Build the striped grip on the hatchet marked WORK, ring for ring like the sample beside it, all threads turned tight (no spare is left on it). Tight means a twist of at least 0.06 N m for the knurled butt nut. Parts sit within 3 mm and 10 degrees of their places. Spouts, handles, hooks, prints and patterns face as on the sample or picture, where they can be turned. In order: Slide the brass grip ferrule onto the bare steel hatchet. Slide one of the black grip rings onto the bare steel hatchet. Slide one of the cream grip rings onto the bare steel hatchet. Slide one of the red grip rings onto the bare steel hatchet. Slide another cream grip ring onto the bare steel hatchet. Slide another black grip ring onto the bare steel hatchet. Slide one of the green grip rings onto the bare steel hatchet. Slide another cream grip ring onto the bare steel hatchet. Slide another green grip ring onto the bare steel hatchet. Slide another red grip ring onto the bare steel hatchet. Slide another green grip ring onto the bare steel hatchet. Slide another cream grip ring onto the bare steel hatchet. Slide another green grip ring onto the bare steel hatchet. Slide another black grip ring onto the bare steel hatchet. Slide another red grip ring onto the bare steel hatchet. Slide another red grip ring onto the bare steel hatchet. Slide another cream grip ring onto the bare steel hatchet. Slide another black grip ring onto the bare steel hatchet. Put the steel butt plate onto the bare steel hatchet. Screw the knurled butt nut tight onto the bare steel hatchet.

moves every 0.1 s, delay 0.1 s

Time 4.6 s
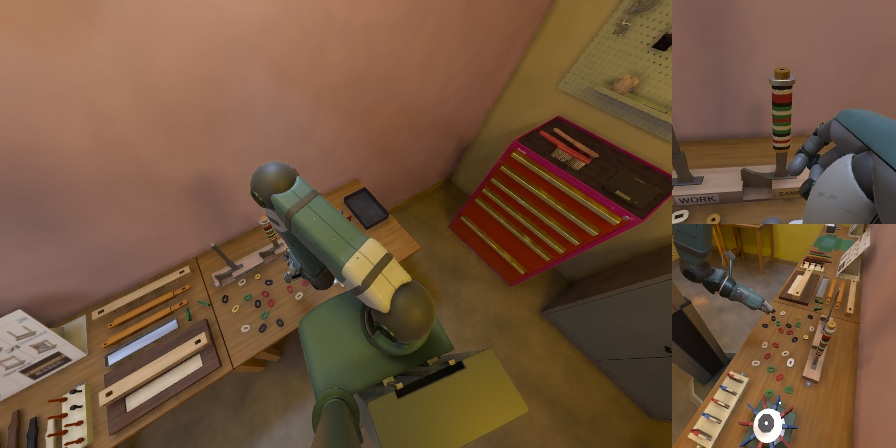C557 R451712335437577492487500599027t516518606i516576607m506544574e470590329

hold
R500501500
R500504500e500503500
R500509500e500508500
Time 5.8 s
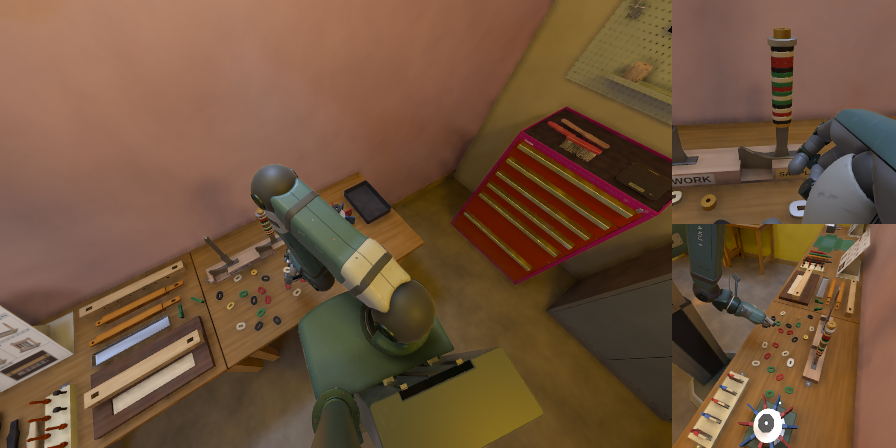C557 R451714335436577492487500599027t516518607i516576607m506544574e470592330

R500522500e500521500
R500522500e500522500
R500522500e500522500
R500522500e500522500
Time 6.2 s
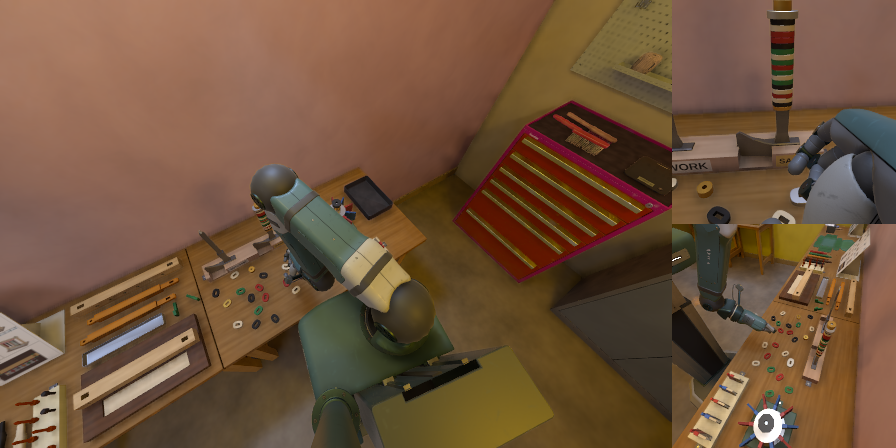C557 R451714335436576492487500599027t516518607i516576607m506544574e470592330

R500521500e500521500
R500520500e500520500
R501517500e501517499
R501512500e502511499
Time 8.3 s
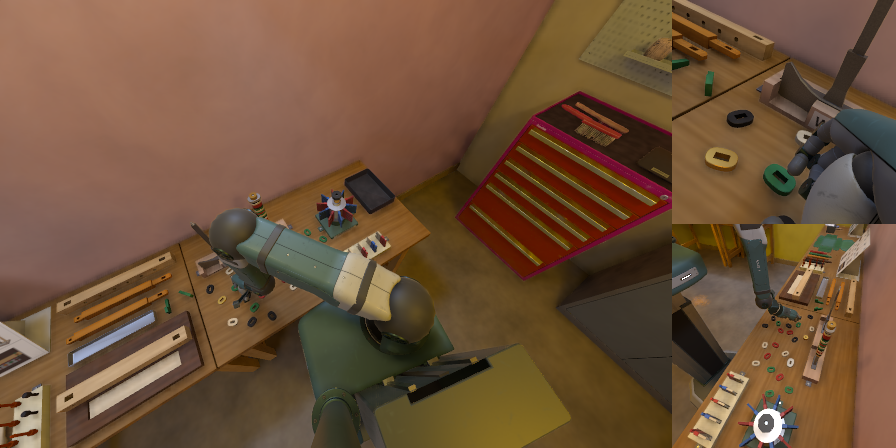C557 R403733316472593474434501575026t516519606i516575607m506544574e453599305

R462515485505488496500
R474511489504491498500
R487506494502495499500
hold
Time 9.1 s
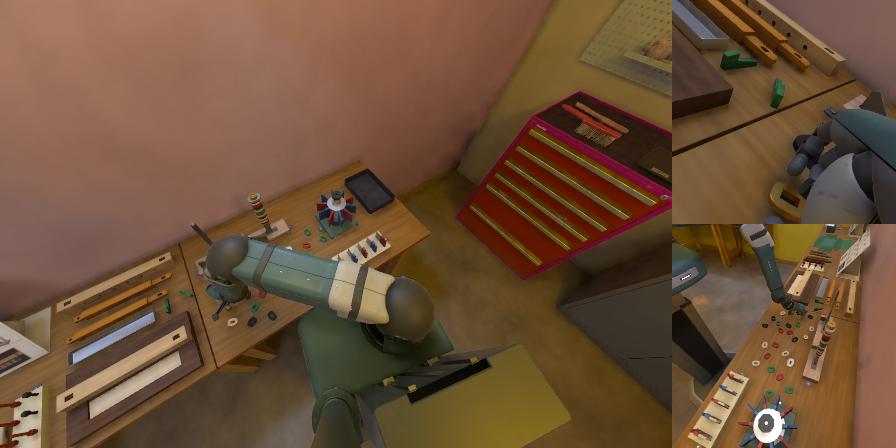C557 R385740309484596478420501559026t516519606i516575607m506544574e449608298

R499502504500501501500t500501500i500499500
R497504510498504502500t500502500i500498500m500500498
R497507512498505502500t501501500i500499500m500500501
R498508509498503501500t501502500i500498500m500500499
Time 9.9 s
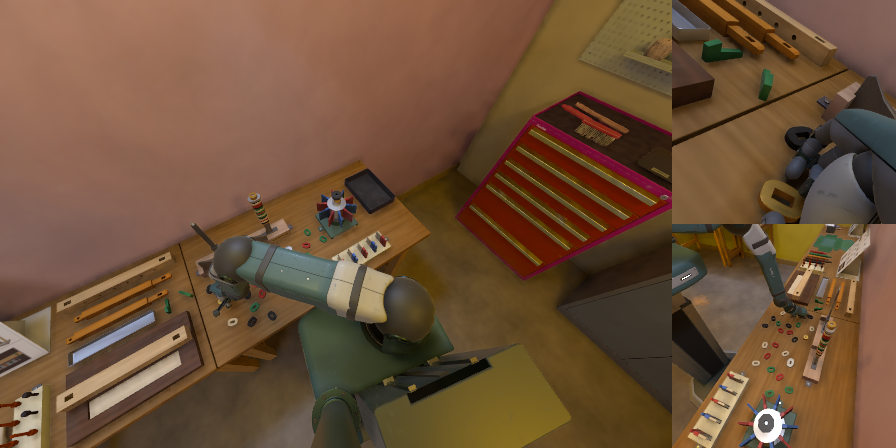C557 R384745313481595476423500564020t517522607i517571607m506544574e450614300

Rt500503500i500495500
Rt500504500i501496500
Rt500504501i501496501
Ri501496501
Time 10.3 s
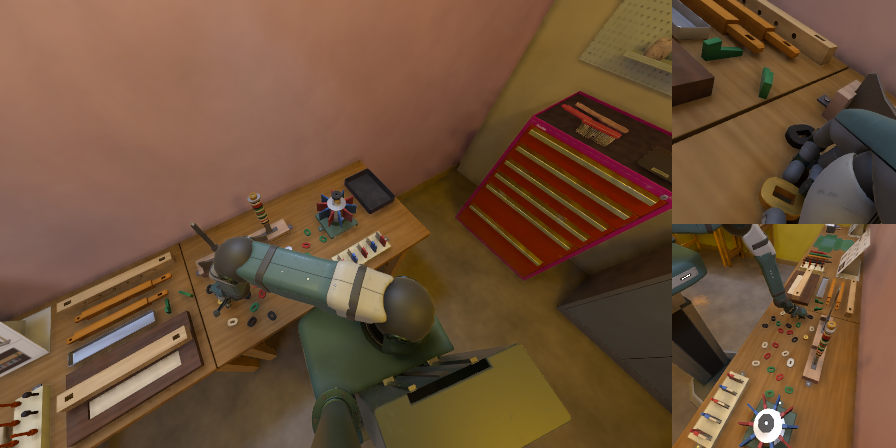C557 R384745313481595476423501564014t517525606i518564607m506544574e449614300

Rt499500500i499500500
R500503500499502501500t499501499i499499499m500500498
R501504500496506504500i500499499m500500497
R501503500493510507500t500503500i500497500m500500497
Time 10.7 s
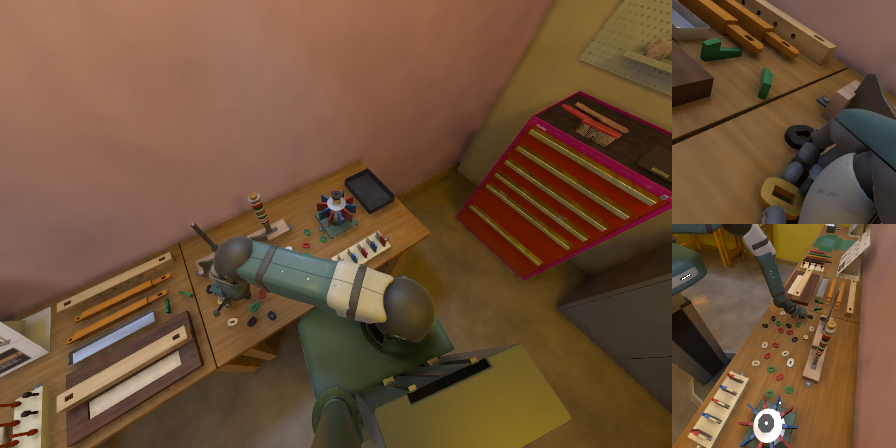C557 R384745313480595476424500565013t517526606i518563607m506544574e449614300

R501504500490513510500m500500497
R501504500490513510500
R502505500491511509500
R502498501494507506500
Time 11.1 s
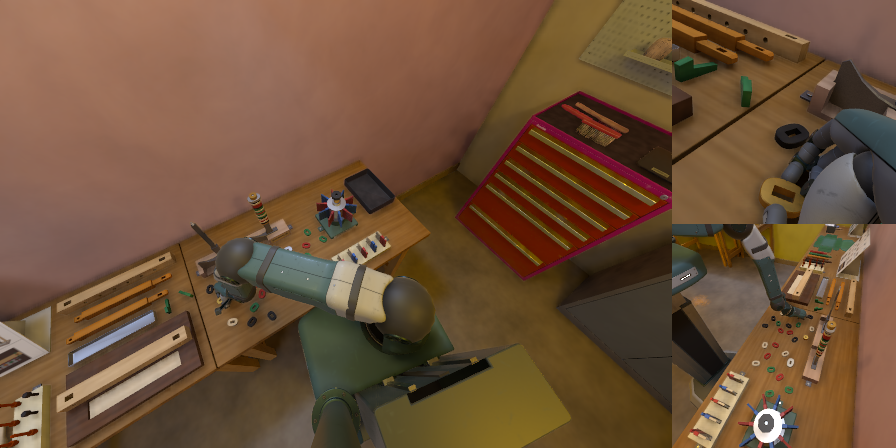C557 R383745313464588470436500576012t518527606i518564608m506544570e449617300

R502485502
R499467506500501500500
R499451512500501499500
R498443517501502498500
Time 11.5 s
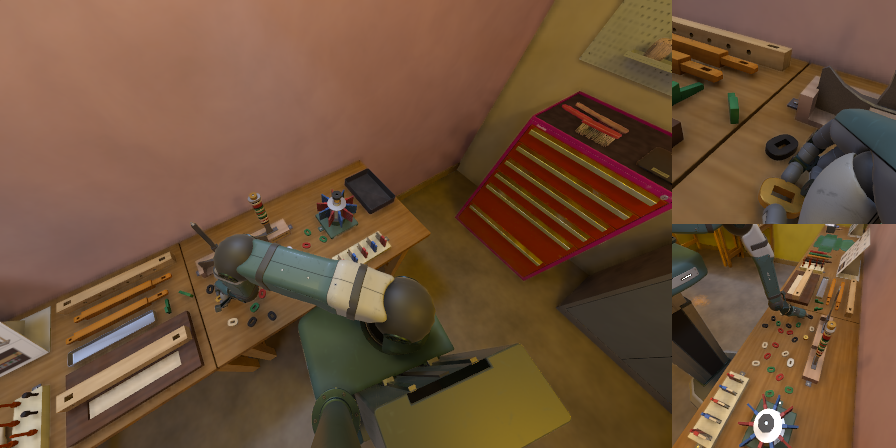C557 R384738314457585469441500581012t518527607i517564609m506544569e450611301

R498441520
R498441520501501498500
R498441520501501498500
R498440520501501498500
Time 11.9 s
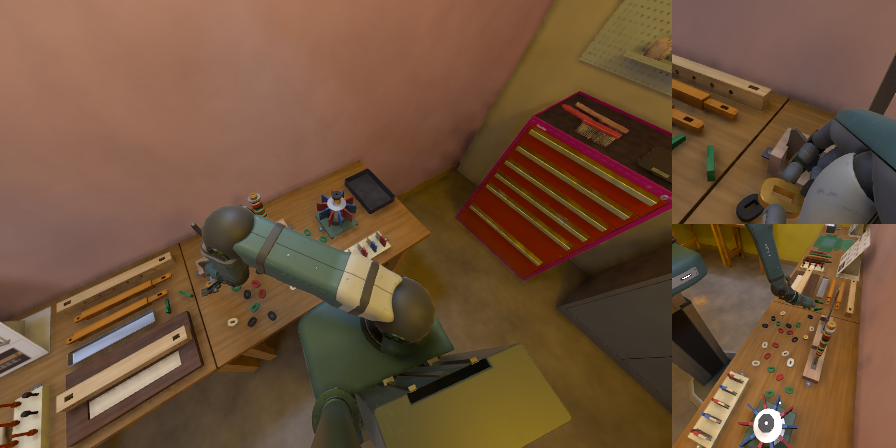C557 R383714322459586471443500582012t518527607i517564609m506544569e455589304

R498441520501501498500
R498441520501501497500
R498441521501501497500
R498446528502502498500
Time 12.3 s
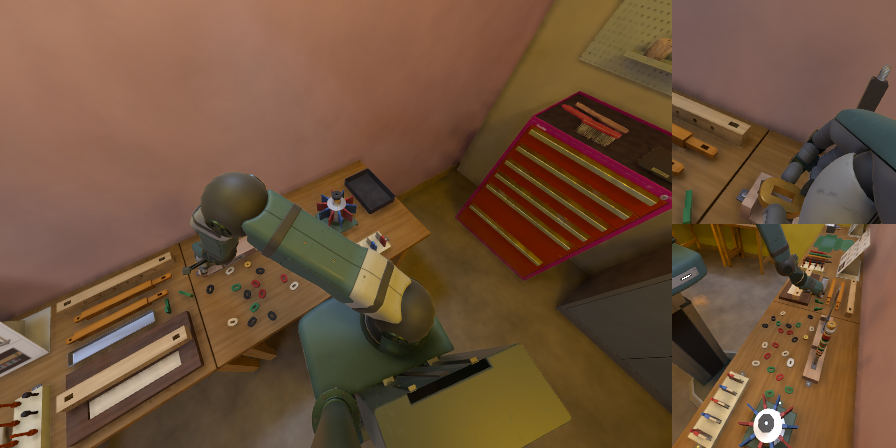C557 R382689331461588473444500583012t518527607i517564609m506544569e464569304

R497453537502503498500
R496465547502504497500
R495480554501505497500
R496492551501505498500
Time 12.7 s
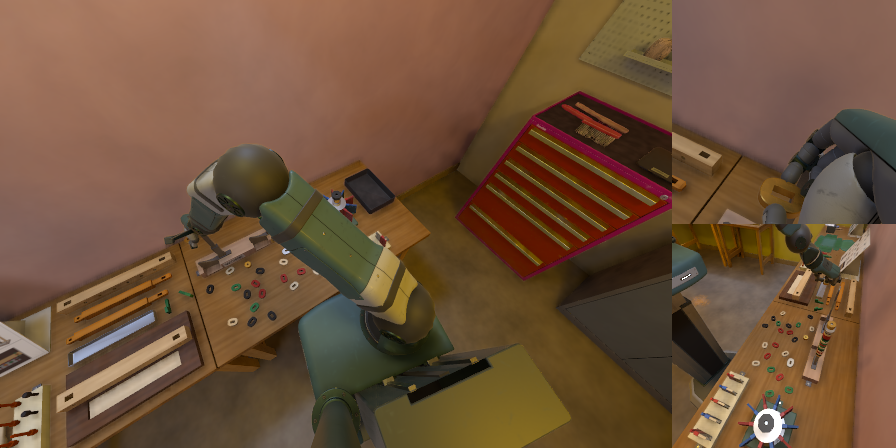C557 R381669346463590477448500585012t518527607i517564609m506544569e472560306

R497498542501504499500
R499500527501503500500
R501500512
hold
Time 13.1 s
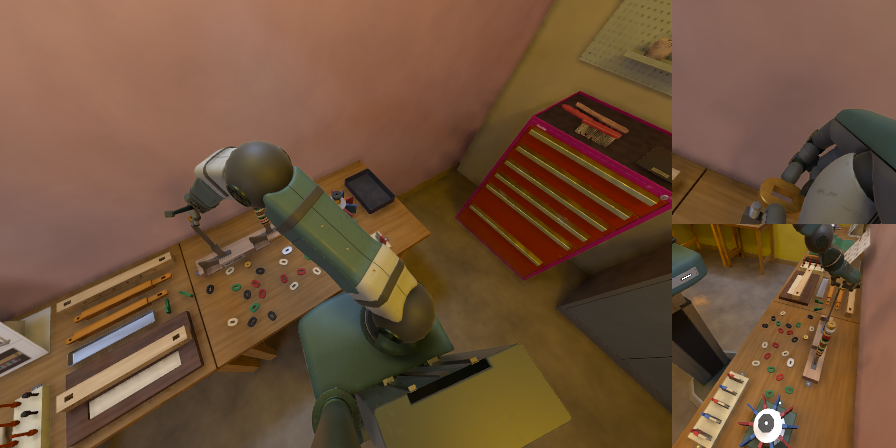C557 R380667363464591480453501588012t518527607i517564609m506544569e472565312

hold
Rt499501499i501496497m500500499
R498500495501498500500
R493500484501496499500
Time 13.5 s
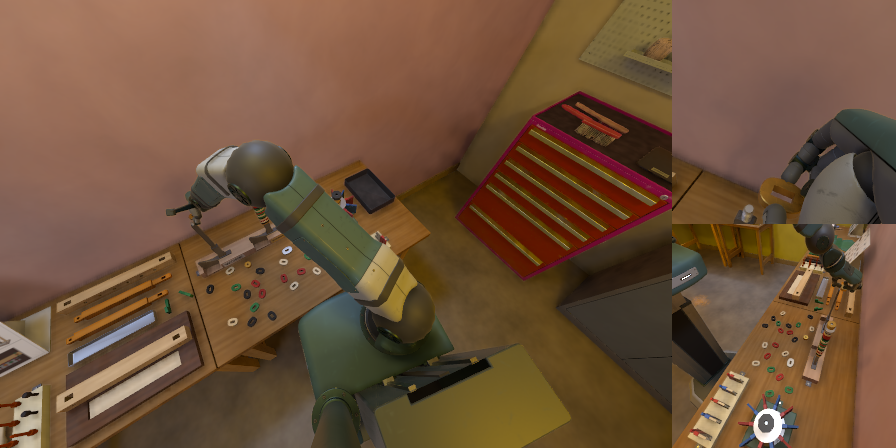C557 R380667364464591481453500589012t518527607i517564609m506544569e473565313

R492500482501495498500
R496501490
R499502497
R500503499
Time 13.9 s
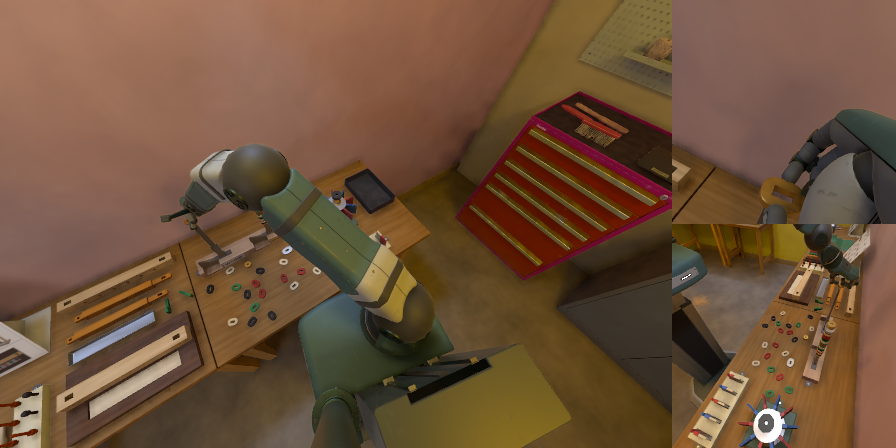C557 R378667359466592480449500586012t517527607i518564608m506544568e472565311

R500504499
R500505500
R500505500
hold
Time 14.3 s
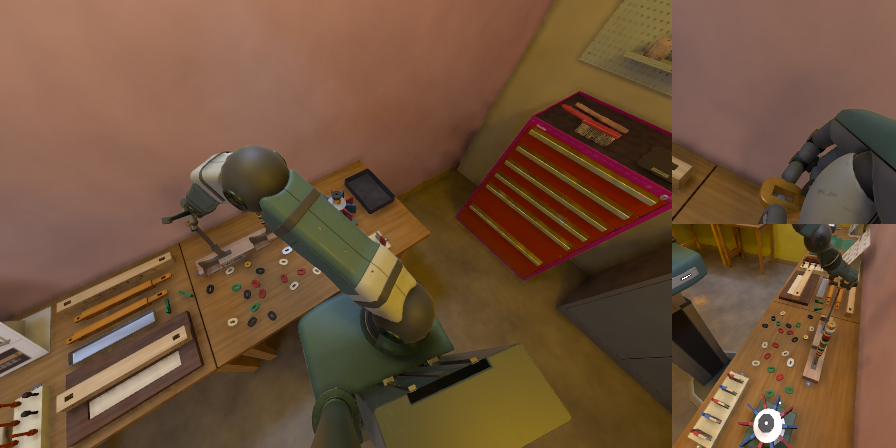C557 R378669358466592480449500586012t517527607i518564608m506544568e471566311

hold
hold
R501504500
R501509501500501501500
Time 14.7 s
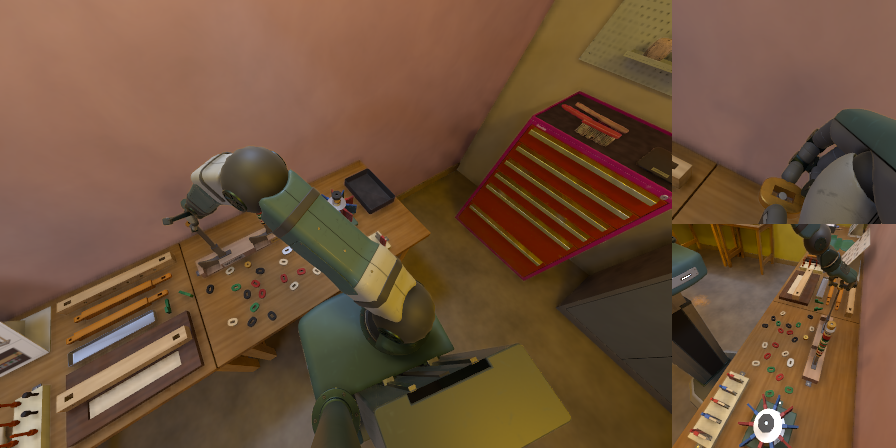C557 R378670358466592480449500586012t517527607i518564608m506544568e471566311

R500512500498503503500
R500515500497505504500
R501525500
R501535500500501502500
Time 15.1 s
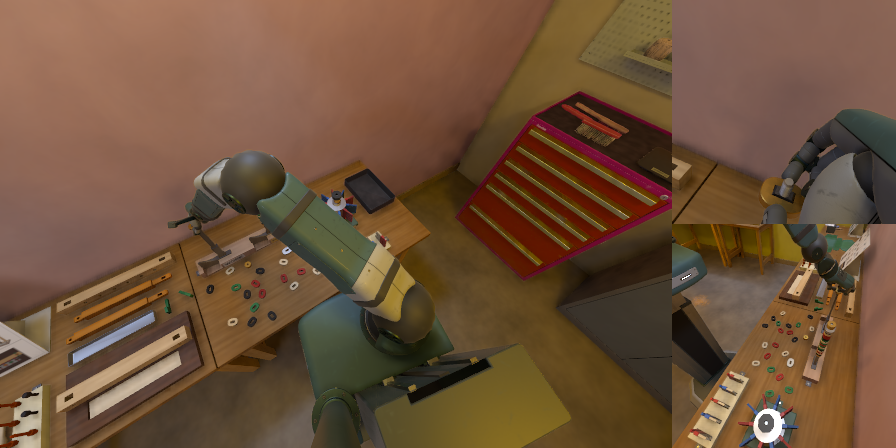C557 R377676358462590479453500588012t517527607i518564608m506544568e469569312

R500541500
R500542500
R501542500
R501543500
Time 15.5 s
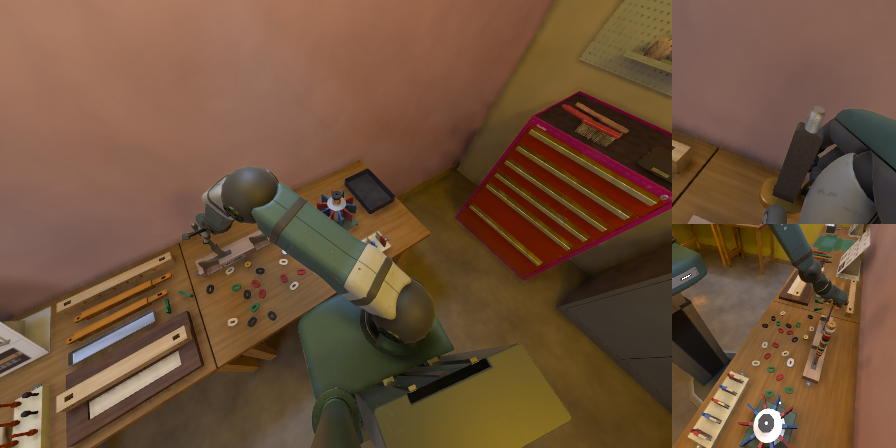C557 R377693358461590479453500588012t517527607i518564608m506544568e464579315

R500542501
R501539501
R501530500
R501519500
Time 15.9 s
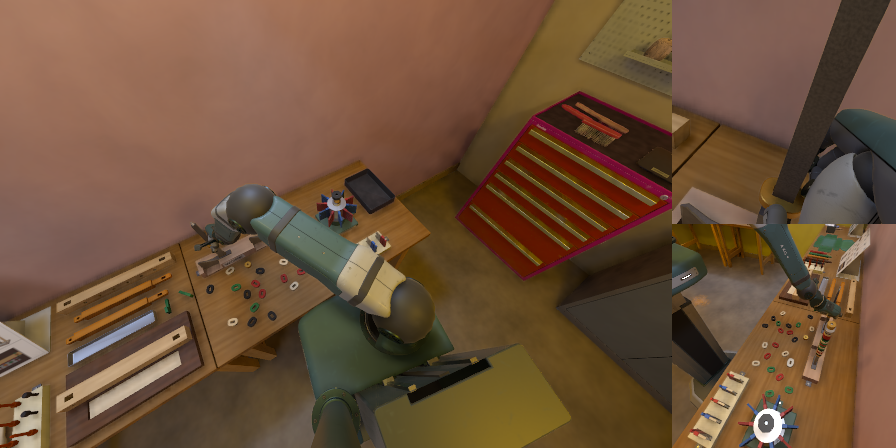C557 R378710358461590479453500588012t517527607i518564608m506544568e460593317

R501509500
hold
hold
R501501500500500499500i500498500
R500500500500499499500t499500500i500500501
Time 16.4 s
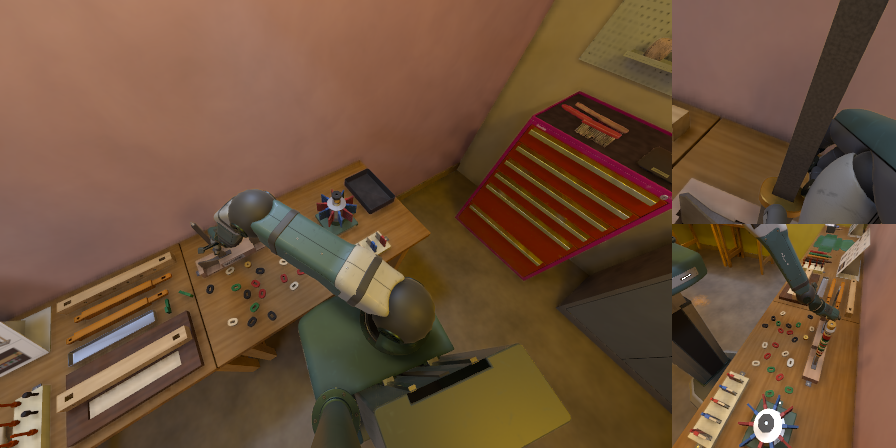C557 R377713358460590480453499588012t517527606i518564607m506544568e459598318

R500500500500499499500t500498500i500502500
R502500501t500499500i500501499
R512498506500502500500t500497500i500502499
R522497508500504501500t499495500i499504500
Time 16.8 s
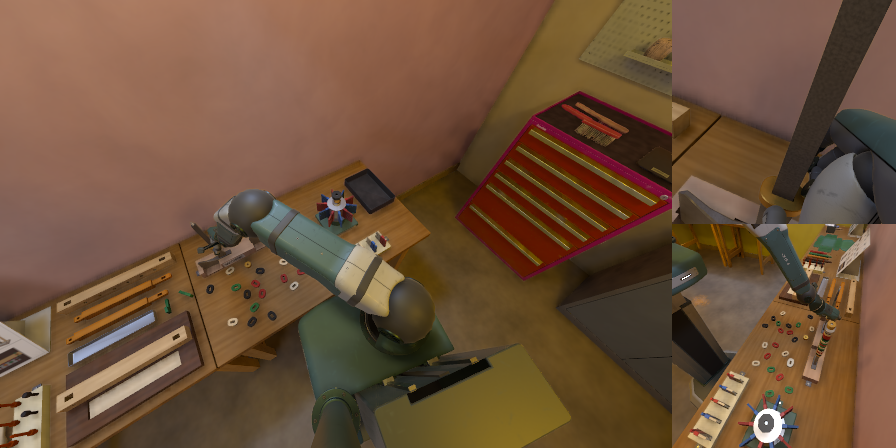C557 R378714358462590479452500588014t517526607i518565608m506544568e460597318

R529503493500501500500t499493500i499509500m500500503
R531511472501497498500m500500504
R529516455502492496500m500500504
R528519447502490496500m500500503
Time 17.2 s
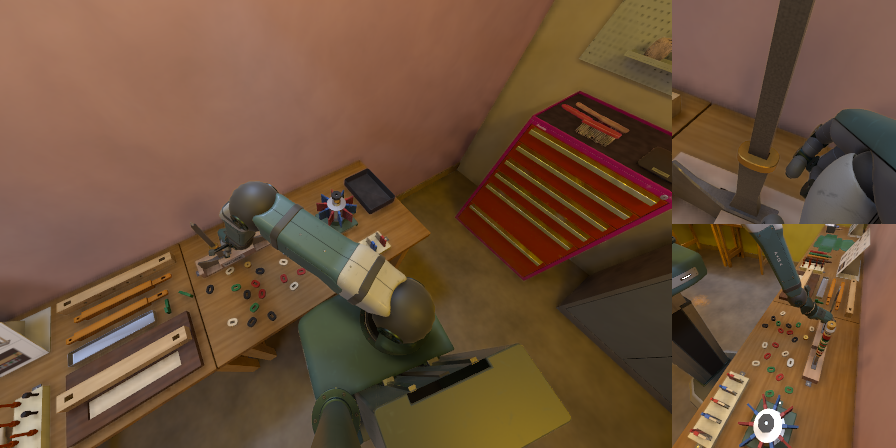C558 R387714357461590480454500589023t516520607i517572607m506544570e461592318

R526520444502489496500
R526520444502488496500
R526521443503487496500
R526521443503486496500
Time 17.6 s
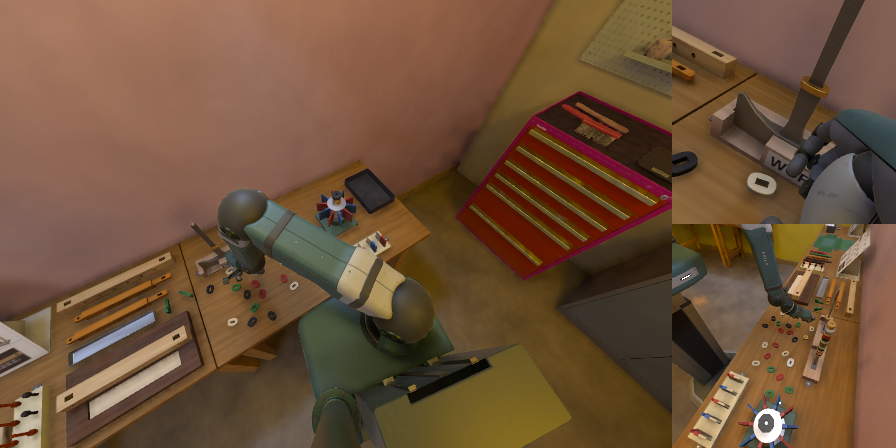C557 R401723332471593478440500580026t516518607i517575607m506544574e458591312

R526521442503486496500
R526520442503485497500
R525520443503485497500
R525519446503485497500
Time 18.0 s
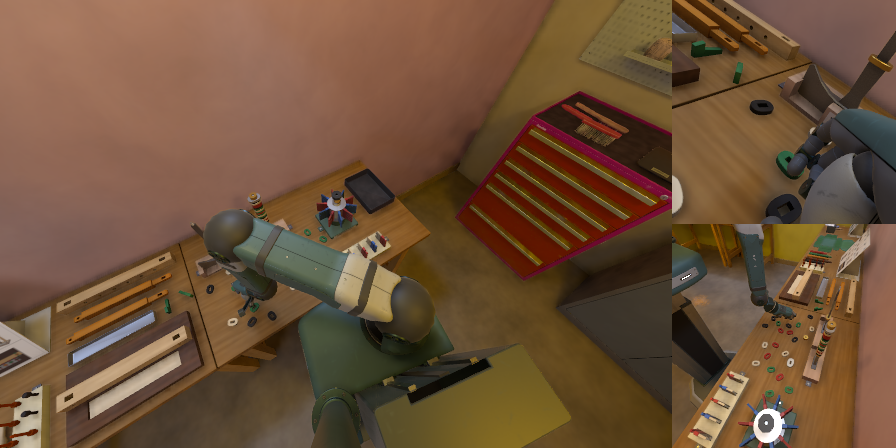C557 R412732309480596478424499565026t516518607i517575607m506544574e452595302

R520515457502487498500
R514511468502490499500
R507506482
R502502493
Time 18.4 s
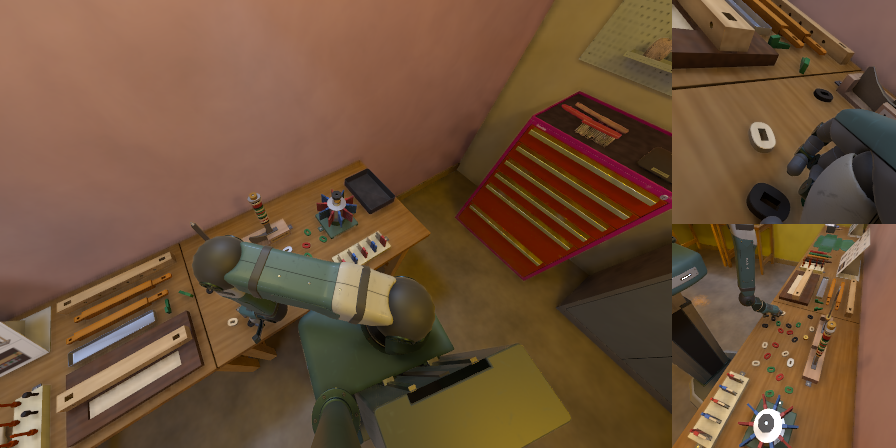C557 R421739291487597479413499550026t516518607i517575607m506544574e448601292

hold
hold
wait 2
R496503504498504501500t500502500i500499500
R492507508495508502500t500503500i500498500m500500498
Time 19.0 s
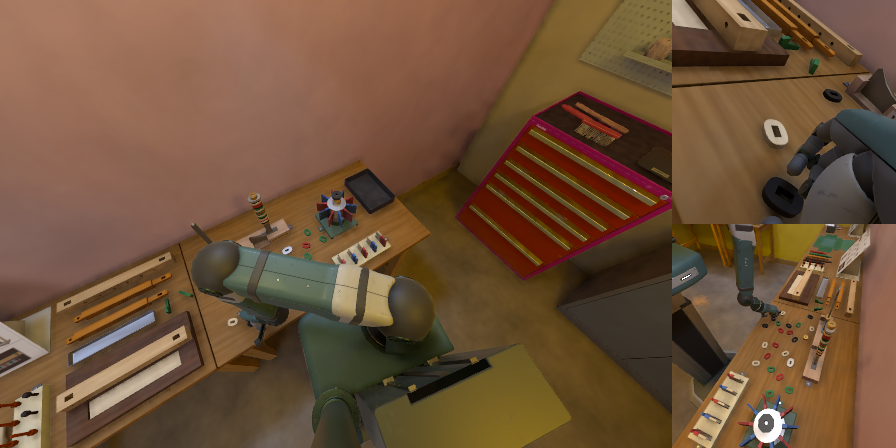C557 R421740289488597479413500549026t516518607i517575607m506544574e448602290

R493509508496507502500t500501500i500499500m500500501
R497509505498504501500t500502500i500498500m500500499
R499509502499502501500t500503500i500495500m500500501
R500509501
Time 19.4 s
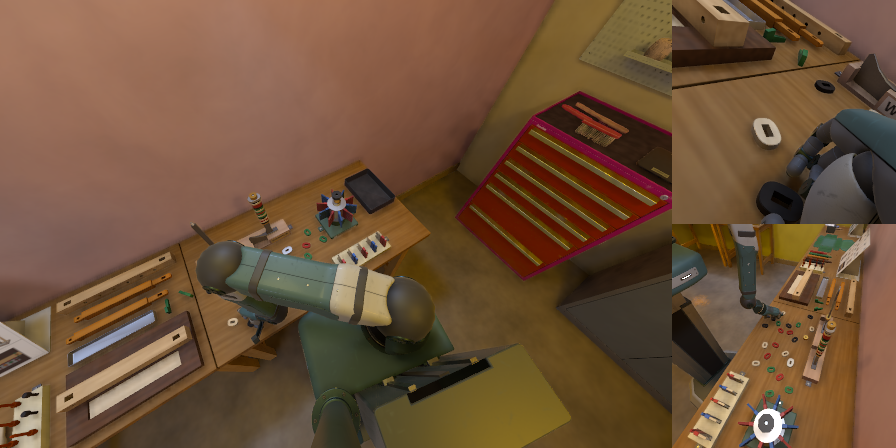C557 R419743291483595475417500556023t516521607i517573607m506543574e448606292

Rt501504500i501495500
Ri501495500
R500501500t501503500i501495500
Rt500503500i500495500
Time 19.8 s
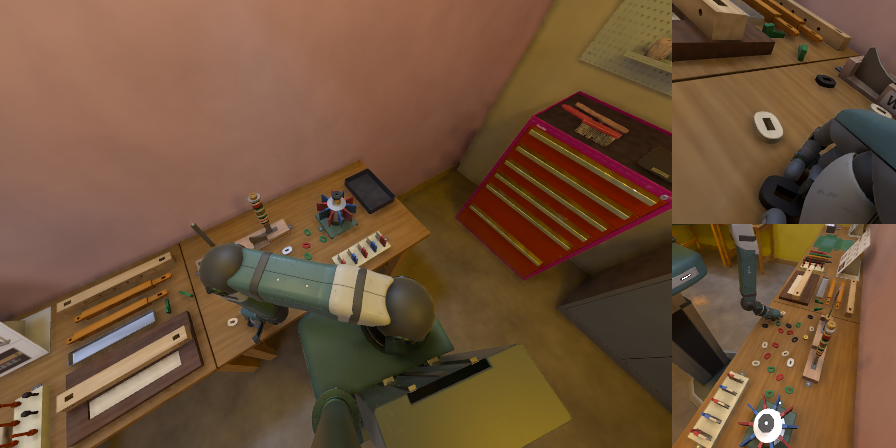C557 R418745292483595475418500557016t517524606i518567607m506543574e448608293

Rt500499500i500499500
Rt500500499m500500498
R500501500499501501500t500502499i500498499m500500497
R501501500495506504500t500503500m500500497
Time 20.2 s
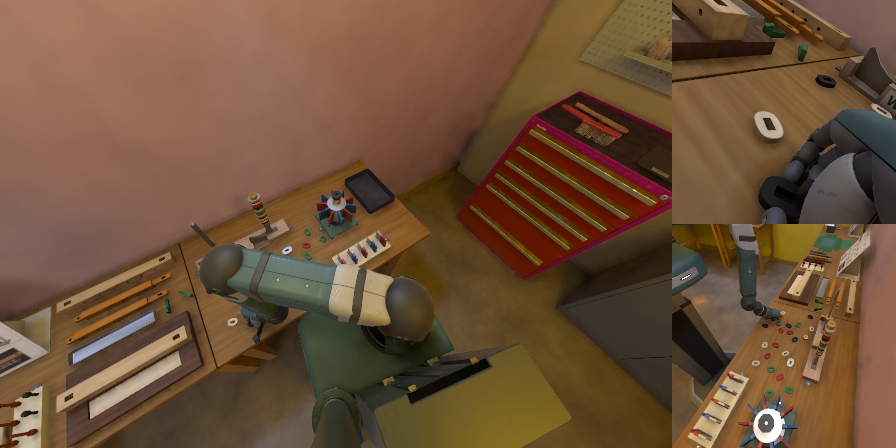C557 R418745292482595475418500557015t517525606i518565608m506544573e448608292

R501501500491512507500m500500497
R501502501489514509500m500500497
R500500501489513509500
R500489503493509506500
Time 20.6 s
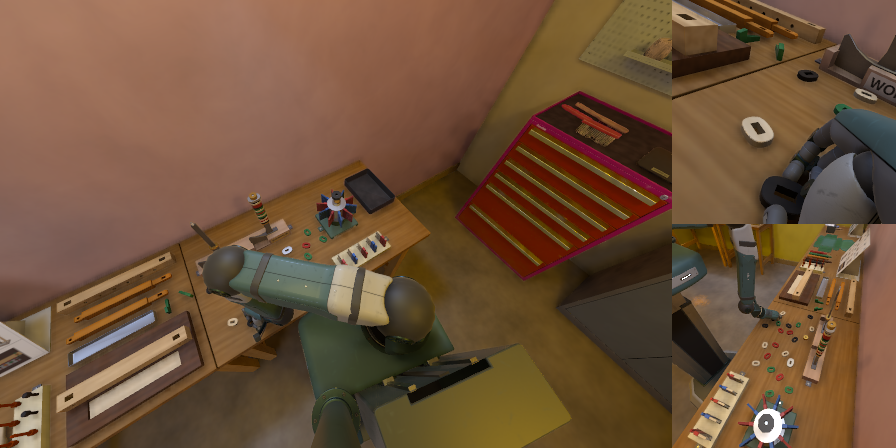C557 R418745291468589467428500570013t517527606i517565608m506544569e448611293

R497476506
R491462517500503500500
R486455528501504499500
R483452533501505499500
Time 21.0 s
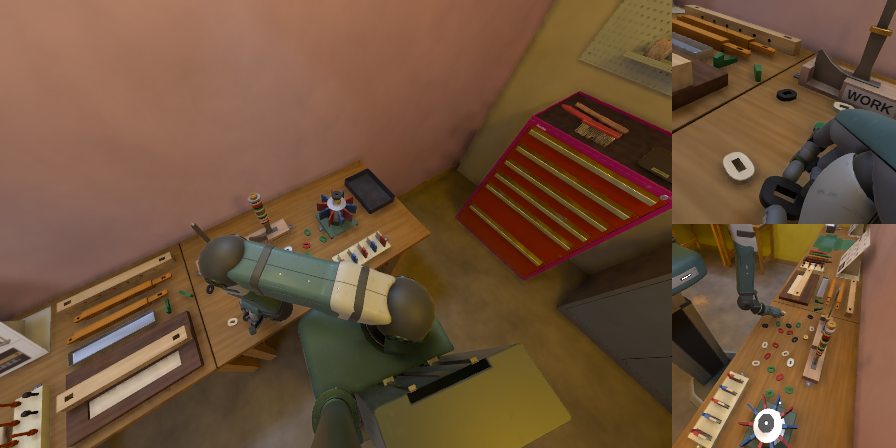C557 R415733296463587467434500575013t517527607i517565608m506544568e449604295

R482451535502505498500i501496499
R482451535502504498500
R482451536502504498500
R482452536501504498500
